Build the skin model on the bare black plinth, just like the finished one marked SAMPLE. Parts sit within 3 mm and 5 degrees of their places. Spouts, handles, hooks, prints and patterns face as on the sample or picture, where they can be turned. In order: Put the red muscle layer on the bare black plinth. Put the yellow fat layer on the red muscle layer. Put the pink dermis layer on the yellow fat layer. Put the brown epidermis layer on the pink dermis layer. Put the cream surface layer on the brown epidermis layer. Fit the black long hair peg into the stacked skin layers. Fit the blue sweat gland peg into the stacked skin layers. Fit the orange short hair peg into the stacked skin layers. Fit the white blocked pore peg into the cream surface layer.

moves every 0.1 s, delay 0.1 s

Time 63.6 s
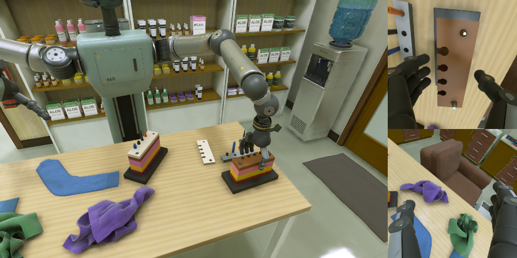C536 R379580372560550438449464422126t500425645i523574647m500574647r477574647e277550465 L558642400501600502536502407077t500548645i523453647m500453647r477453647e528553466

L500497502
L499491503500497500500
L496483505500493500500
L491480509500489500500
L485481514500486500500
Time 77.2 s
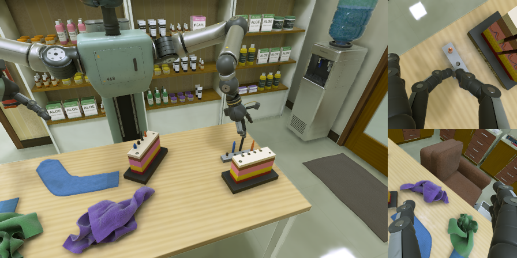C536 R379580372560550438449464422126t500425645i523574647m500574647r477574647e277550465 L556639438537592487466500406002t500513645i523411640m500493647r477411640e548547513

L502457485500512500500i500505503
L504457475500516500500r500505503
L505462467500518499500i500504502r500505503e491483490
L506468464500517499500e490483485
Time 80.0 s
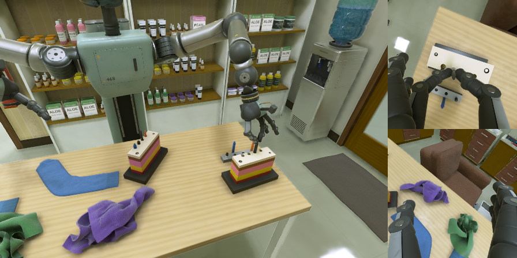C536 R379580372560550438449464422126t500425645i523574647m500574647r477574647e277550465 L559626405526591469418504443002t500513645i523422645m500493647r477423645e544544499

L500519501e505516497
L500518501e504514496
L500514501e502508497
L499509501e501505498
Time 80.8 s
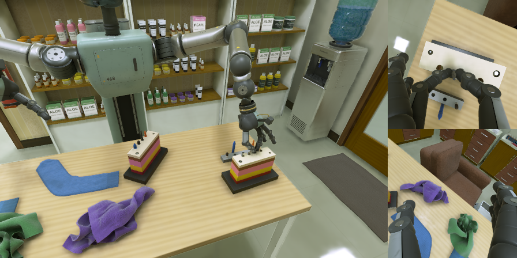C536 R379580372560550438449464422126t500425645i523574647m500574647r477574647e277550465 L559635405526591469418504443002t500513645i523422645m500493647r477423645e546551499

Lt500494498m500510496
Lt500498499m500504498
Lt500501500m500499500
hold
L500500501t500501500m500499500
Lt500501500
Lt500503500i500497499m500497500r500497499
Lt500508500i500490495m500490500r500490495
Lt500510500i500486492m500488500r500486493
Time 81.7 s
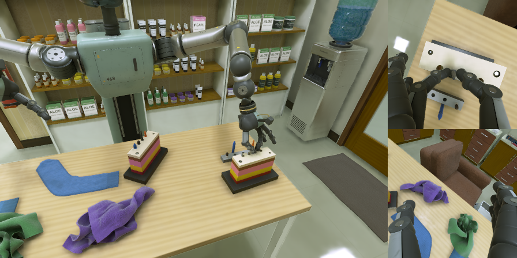C536 R379580372560550438449464422126t500425645i523574647m500574647r477574647e277550465 L559635405526591469418504443011t500517645i523418644m500488647r477419643e546551499

Lt500512500i500486492m500487500r500486492
Lt500509500i500488491m500490500r500488492
Li500489492r500489492
Lt500502500r500491493
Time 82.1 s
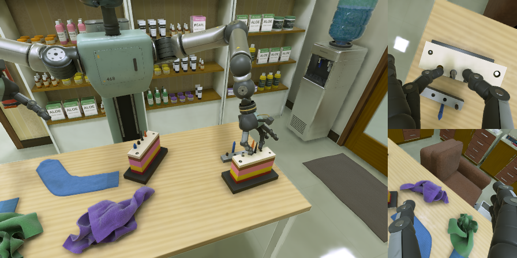C536 R379580372560550438449464422126t500425645i523574647m500574647r477574647e277550465 L559635405526591469418504443035t500528645i523403634m500475647r477403634e546551499

Lt500499500i500495496
L500498502t500499500
L498494506500499500500
L495490511500498501500i500499499
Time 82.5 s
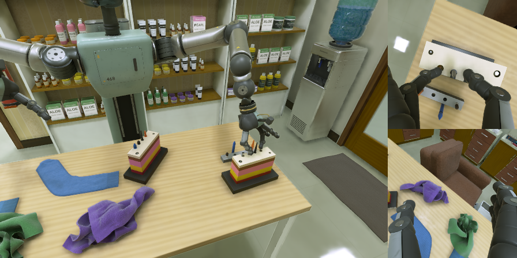C536 R379580371560550438449464422126t500425645i523574647m500574647r477574647e277550465 L559634406526591469418504442036t500528645i523398630m500474647r477398630e546550499

L489493523499496501500
L484498534499493502500
L482503541499492503500
L481505542499492502500
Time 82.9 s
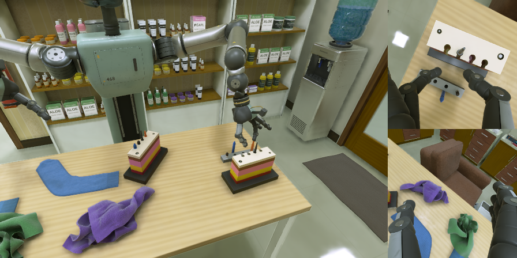C536 R379580372560550438449464422126t500425645i523574647m500574647r477574647e277550465 L553633419527592470424501435036t500528645i523397629m500474647r477398629e549552510

L482509541500492502500e504506525
L483512537500492502500e503506522
L488518526500495502500
L493523515
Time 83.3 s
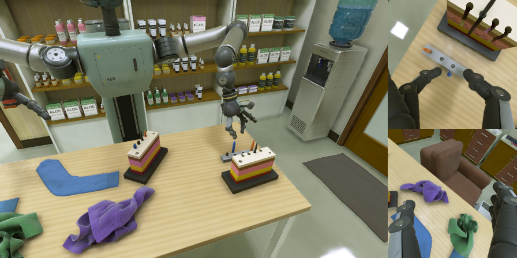C536 R379580372560550438449464422126t500425645i523574647m500574647r477574647e277550465 L546639434527592472431499427036t500528645i523397629m500474647r477398629e551555520

L497520506501499501500
L499514502
L500507501
hold
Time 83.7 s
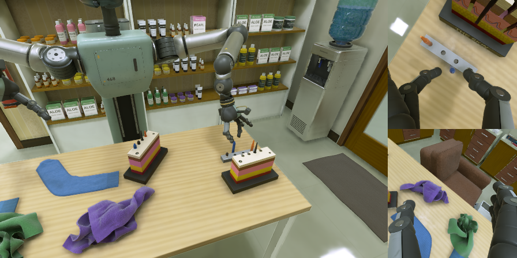C536 R379581371560550438449464422126t500425645i523574647m500574647r477574647e277550464 L546646436527593474432499427036t500528645i523397629m500474647r477398629e552558520

hold
hold
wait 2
L499499500
L499499500
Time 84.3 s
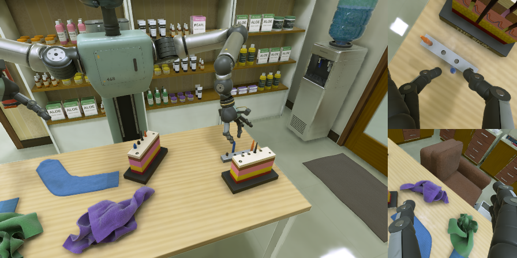C536 R379580372560550438449464422126t500425645i523574647m500574647r477574647e277550465 L546646436527593474432499427036t500528645i523397629m500474647r477398629e552558520

L500499500
hold
hold
hold
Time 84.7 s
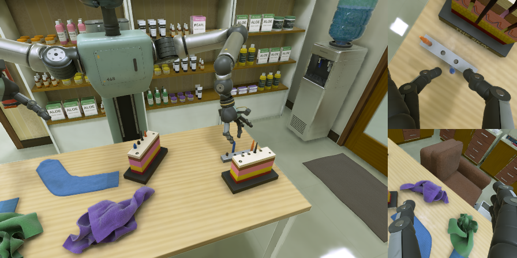C536 R379580372560550438449464422126t500425645i523574647m500574647r477574647e277550465 L546646435527593474432499427036t500528645i523397629m500474647r477398629e552558520

L499507501500500499500t500496500m500504500
L498515501t500495500m500506500
L498516501499500499500t500495500
L499513501499500499500t500495500m500506500
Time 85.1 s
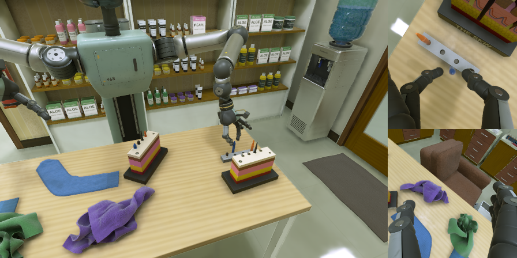C536 R379580372560550438449464422126t500425645i523574647m500574647r477574647e277550465 L545651435528592473432499427028t500524645i523397629m500479647r477398629e552560518

L499507502500500499500t500495500m500506500
Lt500495500m500506500
Lt500495500m500506500
Lt500495500m500506500
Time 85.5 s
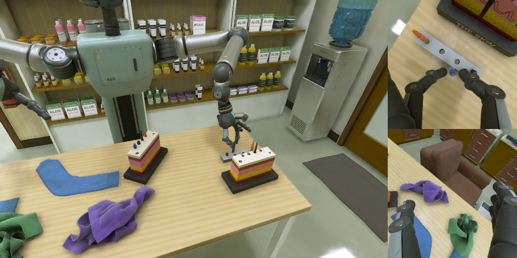C536 R379580372560550438449464422126t500425645i523574647m500574647r477574647e277550465 L545653436529592473432500427016t500519645i523397629m500485647r477398629e552560518

Lt500495500m500506500
Lt500495500m500506500
Lt500499500m500502499
Lt500497498i500502501m500507496r500501501
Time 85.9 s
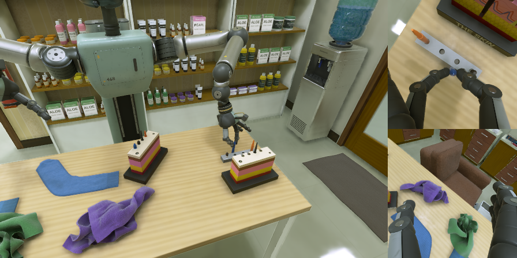C536 R379580372560550438449464422126t500425645i523574647m500574647r477574647e277550465 L545652436529592473432500427009t500515645i523397629m500489648r477398629e552560518

Lt500493497i500506505m500512494r500505504
Lt500491496i500506505m500514494r500506505
Li500506505m500513495r500506505
Li500506505r500506505
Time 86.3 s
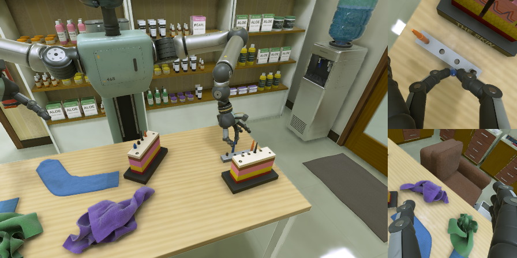C536 R379580372560550438449464422126t500425645i523574647m500574647r477574647e277550465 L545653436529592473432500427007t500515645i523403634m500490646r477403634e552560518

Li500507505r500506505
Li500507504r500507505
L500498501i500507504
L500490501i500507504
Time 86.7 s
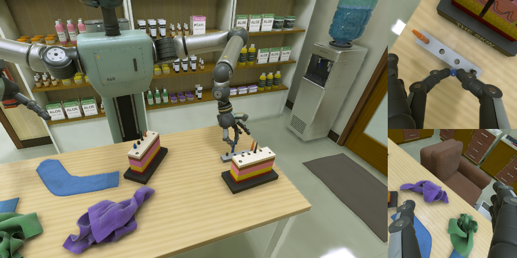C536 R379580372560550438449464422126t500425645i523574647m500574647r477574647e277550465 L545652436529592473432500427007t500515644i523412640m500490647r477410640e552560518

L500480500i500507504m500513494r500503502
L500467499i500507504r500503502e497485502
L500458496500499500500i500506503e495480499
L500453488500498500500e493477490
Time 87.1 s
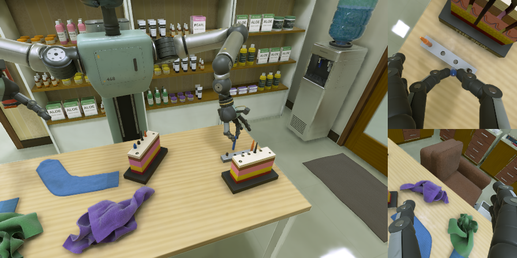C536 R379580372560550438449464422126t500425645i523574647m500574647r477574647e277550465 L546639434529592473432500426007t500515644i523419644m500490647r477413642e551555519

L500456480501496500500e491475479
L502461470501495499500e488473468
L502468461500494499500e481467460
L503477456500493499500e477471452
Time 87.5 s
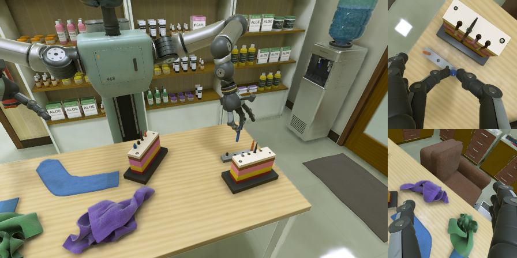C536 R379580372560550438449464422126t500425645i523574647m500574647r477574647e277550464 L546623422531592476438501422007t500515644i523421645m500490647r477414642e545542507

L503483455500492499500
L503489458500493500500
L503493465500494500500
L502497476500496499500
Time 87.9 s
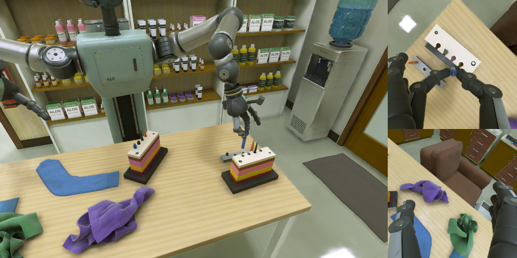C536 R379581371560550438449464422126t500425645i523574647m500574647r477574647e277550465 L547617403534592480447502416007t500515644i523421645m500490647r477414642e536538488

L501501485500497499500
hold
L500500500
hold
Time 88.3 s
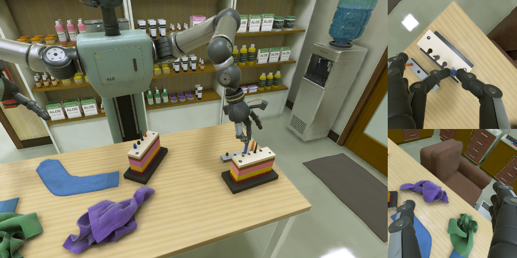C536 R379580372560550438449464422126t500425645i523574647m500574647r477574647e277550465 L547618399536592482449503414007t500515644i523421645m500490647r477414642e533538483

hold
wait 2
L501500502
hold
hold
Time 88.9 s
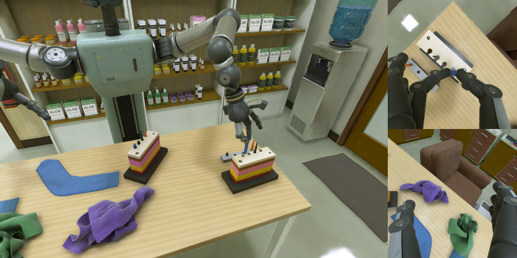C536 R379580371560550438449464422126t500425645i523574647m500574647r477574647e277550465 L547618399536592481449503414007t500515644i523421645m500490647r477414642e534538483

hold
L497503504
L495507505
L496508504
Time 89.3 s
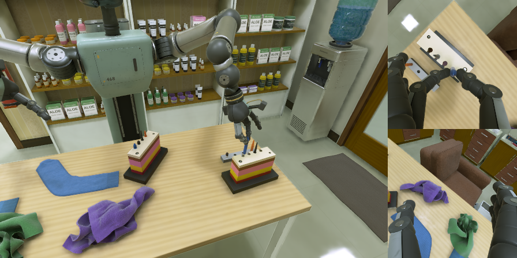C536 R379580372560550438449464422126t500425645i523574647m500574647r477574647e277550465 L546620400536592481449503414007t500515644i523421645m500490647r477414642e534539484

L499507502
L500508502
L500509502
L500514501
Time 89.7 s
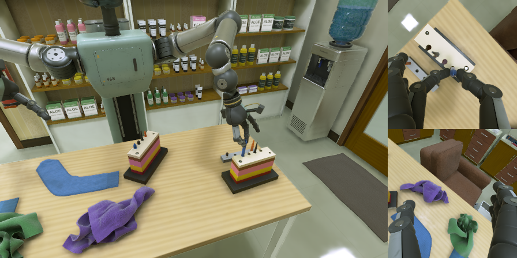C536 R379580371560550438449464422126t500425645i523574647m500574647r477574647e277550465 L546623400536592482449503414007t500515644i523421645m500490647r477414642e535540483

L500519501
L501520501
L501519501
L500516501
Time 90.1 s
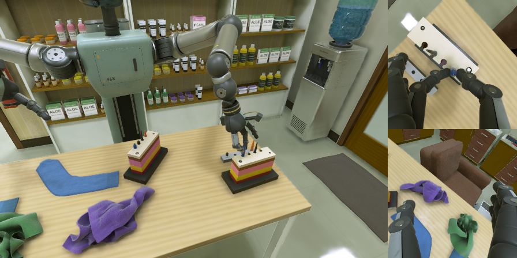C536 R379580371560550438449464422126t500425645i523574647m500574647r477574647e277550465 L546632400536592482449503414007t500515644i523421645m500490647r477414642e536544482

L500510502e499502496
L500504502
hold
L500500501
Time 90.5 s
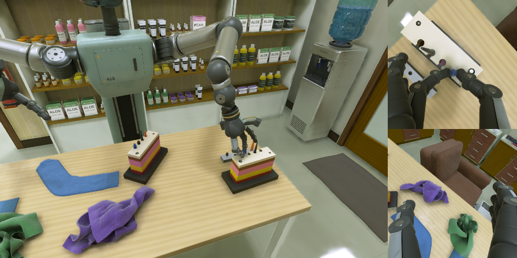C536 R379580372560550438449464422126t500425645i523574647m500574647r477574647e277550465 L546635400536592481449503414007t500515644i523421645m500490647r477414642e536545481

L500500501
Lt500494498i500501500m500510496r500499500
Lt500498499m500503499
Lt500501500i500499500m500499500r500501500
Li500499500
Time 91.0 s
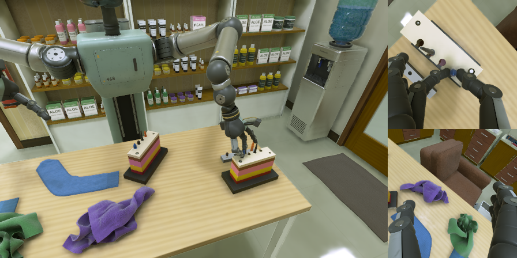C536 R379580372560550438449464422126t500425645i523574647m500574647r477574647e277550465 L546635400536592482449503414008t500515645i523422645m500489647r477414642e536545481

Lt500501500r500498499
Lt500501500m500500499r500497498
Lt500503500m500497500r500495497
Lt500508500i500492496m500491500r500496497
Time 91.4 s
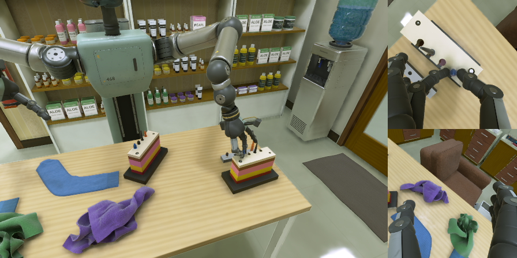C536 R379580372560550438449464422126t500425645i523574647m500574647r477574647e277550465 L546635400536592481449503414011t500517645i523421645m500488647r477417644e536545481

Lt500510500i500486492m500488500r500488492
Lt500511500i500482489m500488500r500483488
Lt500507500i500487491m500493500
Lt500503500i500490492r500492493
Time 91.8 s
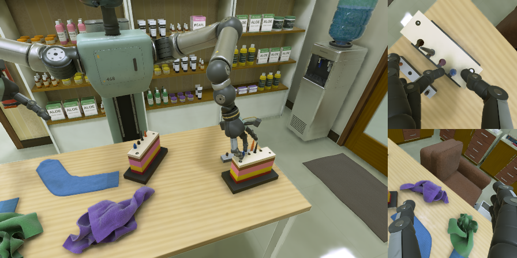C536 R379580372560550438449464422126t500425645i523574647m500574647r477574647e277550465 L546635400536592481449503414032t500526645i523406636m500476647r477406636e536545481

L500498502
L501491502i500494494r500496496
L502483504i500496496r500496496
L507479514500498500500
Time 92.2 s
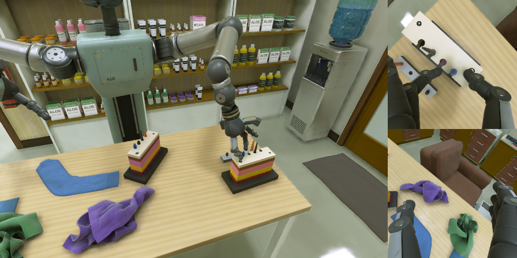C536 R379580371560550438449464422126t500425645i523574647m500574647r477574647e277550465 L546633401536592482449503414036t500528645i523402633m500474647r477404635e536543482

L513479526500496500500i500496496
L519492534499494500500i500493494
L523505540499493501500
L523514541500494501500i500496496
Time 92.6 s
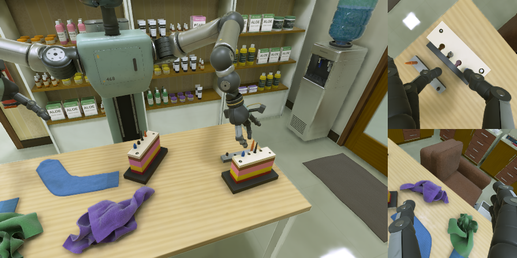C536 R379580372560550438449464422126t500425645i523574647m500574647r477574647e277550465 L553627412537591483455502411036t500528645i523400632m500474647r477404635e542543495

L522517540500494501500
L521519537500494501500
L519519534500494500500e510513527
L515521529500495500500e507511521
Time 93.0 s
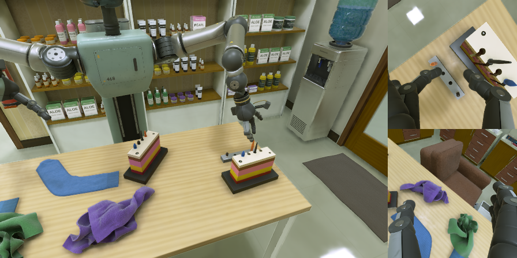C536 R379580372560550438449464422126t500425645i523574647m500574647r477574647e277550465 L561634426536592486462501408036t500528645i523398629m500474647r477404635e547548506

L511519521500497500500
L507516513500498500500
L503513507
L500507503
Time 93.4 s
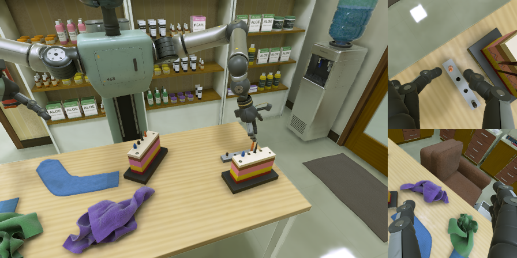C536 R379580372560550438449464422126t500425645i523574647m500574647r477574647e277550465 L567643436537592488467501406036t500528645i523398629m500474647r477404635e550553513

hold
hold
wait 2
L500499500
hold
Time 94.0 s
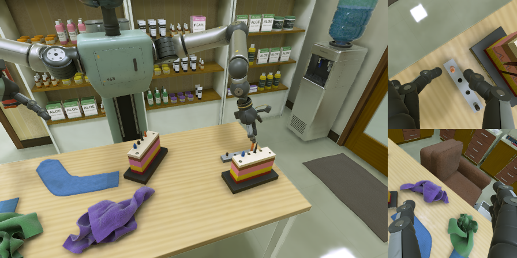C536 R379580372560550438449464422126t500425645i523574647m500574647r477574647e277550465 L567645437537592488467501406036t500528645i523398629m500474647r477404635e550554513

L499499500
hold
hold
hold
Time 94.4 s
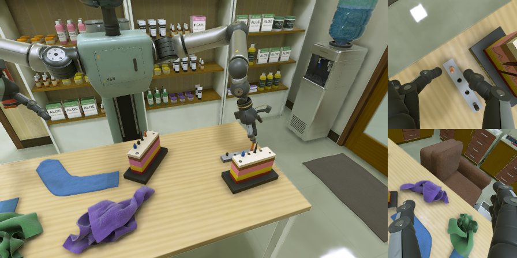C536 R379580372560550438449464422126t500425645i523574647m500574647r477574647e277550465 L567644436537592488467501406036t500528645i523398629m500474647r477404635e550553513

L500507502t500497500m500504500r500494494
L500515502t500495500m500505500
L500517502t500495500m500505500
L500514501499499499500t500495500m500505500
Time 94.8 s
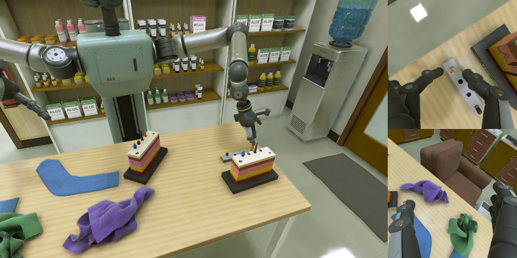C536 R379580372560550438449464422126t500425645i523574647m500574647r477574647e277550465 L567650437537592488467501406028t500525645i523398629m500479647r477403634e551556512

L499507501t500495500m500505500
L499502501500500500500t500495500m500505500
Lt500495500m500506500
Lt500495500m500506500
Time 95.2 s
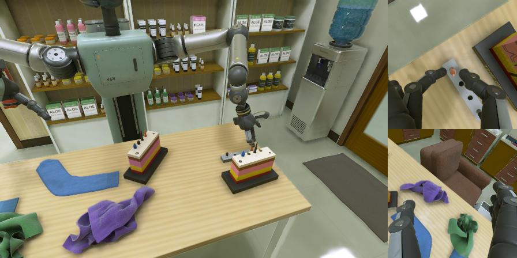C536 R379580372560550438449464422126t500425645i523574647m500574647r477574647e277550465 L567652437538592488468501405019t500520645i523398629m500483647r477402634e551556512

Lt500495500m500506500
Lt500495500m500506500
Lt500495500m500506500
Lt500495500m500506500
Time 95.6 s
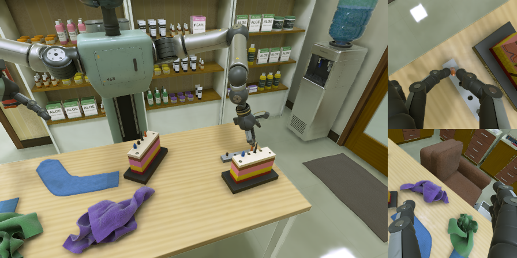C536 R379580372560550438449464422126t500425645i523574647m500574647r477574647e277550465 L567652437538592488468501405005t500514645i523398629m500491647r477402634e551556512

Lt500499500m500502499
Lt500497499i500501501m500506497r500496496
Lt500494497i500504503m500511494r500498499
Lt500492496i500506505m500514493r500502502
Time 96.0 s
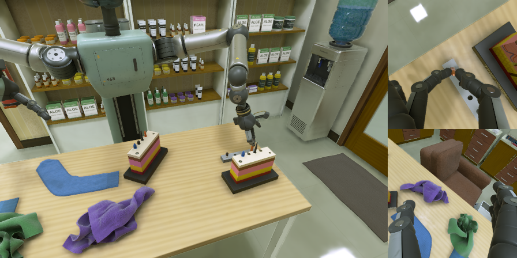C536 R379580372560550438449464422126t500425645i523574647m500574647r477574647e277550465 L567652437538592488468501405003t500513645i523399630m500492647r477402634e551556512

Li500506505m500513494r500505504
Lt500492496i500506505r500507505
L499497501t500492497i500506505r500506504
L499489501i500507504r500504503
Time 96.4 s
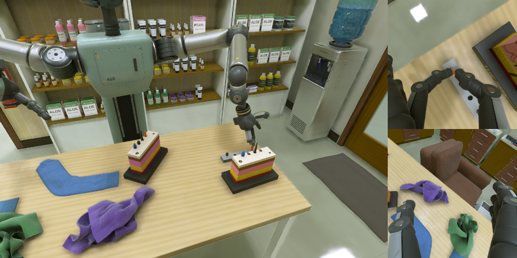C536 R379580372560550438449464422126t500425645i523574647m500574647r477574647e277550465 L567652437538592488468501405002t500512644i523406636m500493646r477409638e551556512

L500479500500499500500i500507504r500505503
L500466499500495500500i500507504r500505503
L499457496500491500500i500507504r500503502
L499453490500487501500r500503502
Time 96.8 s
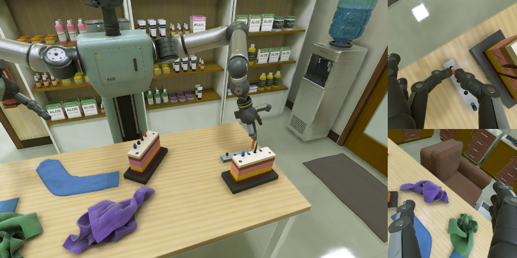C536 R379580372560550438449464422126t500425645i523574647m500574647r477574647e277550465 L567638436538592490475500403002t500512644i523414641m500493646r477413641e549551511

L499455483500484501500i500506503e483468469
L499462475500482500500i500506503r500501500e474461458
L499471471501482500500e469467451
L499478466501482500500r500500499e467479446
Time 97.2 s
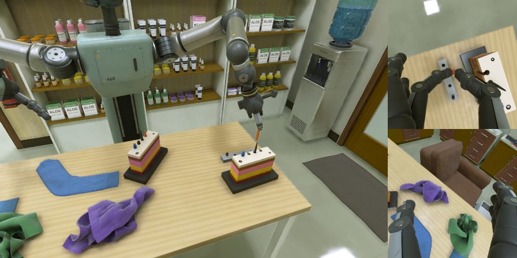C536 R379581372560550438449464422126t500425645i523574647m500574647r477574647e277550465 L567622426539592501501501400002t500512644i523421644m500493646r477415642e539537495

L500483464501483500500r500503501e468492444
L500489467500485500500r500505502e471503448
L500493472500487500500r500506503e473508455
L500498481500491499500e478509466
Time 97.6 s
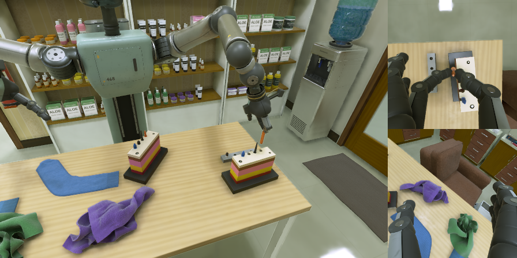C536 R379581371560550438449464422126t500425645i523574647m500574647r477574647e277550465 L566616411537592511524502403002t500512644i523422645m500493646r477420644e526536474

L500501489500494499500e485508478
L500501496
hold
hold
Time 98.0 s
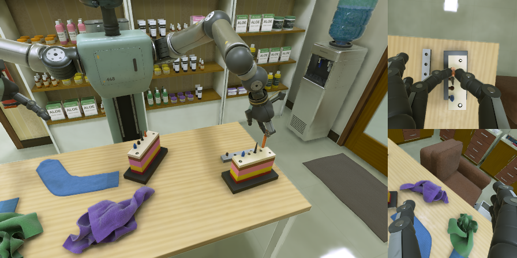C536 R379580372560550438449464422126t500425645i523574647m500574647r477574647e277550465 L566617407537592513529502404002t500512644i523422645m500493646r477422645e522538468

hold
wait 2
L501500502
hold
hold
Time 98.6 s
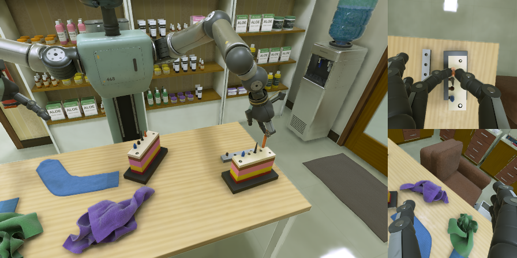C536 R379580372560550438449464422126t500425645i523574647m500574647r477574647e277550465 L566617407537592513529501404002t500512644i523422645m500493646r477422645e522538468

hold
L497503500501500501500
L495506499503499501500
L496508500
L498508500501500500500
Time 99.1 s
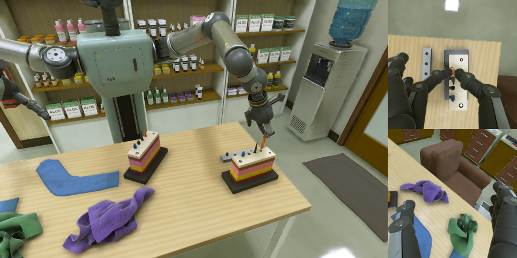C536 R379580372560550438449464422126t500425645i523574647m500574647r477574647e277550465 L565619407537592516530504405002t500512644i523422645m500493646r477422645e520540465

L500506501
L500507502
L500510502
L500513502
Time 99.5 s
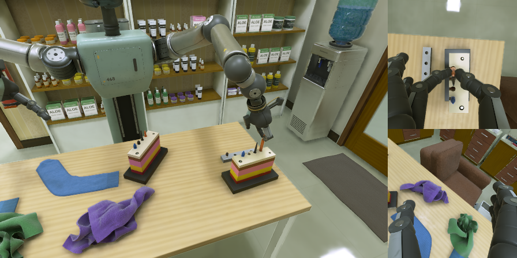C536 R379580372560550438449464422126t500425645i523574647m500574647r477574647e277550465 L565622407537592516530505405002t500512644i523422645m500493646r477422645e521542465

L500516501
L501518501
L501518502
L500517502
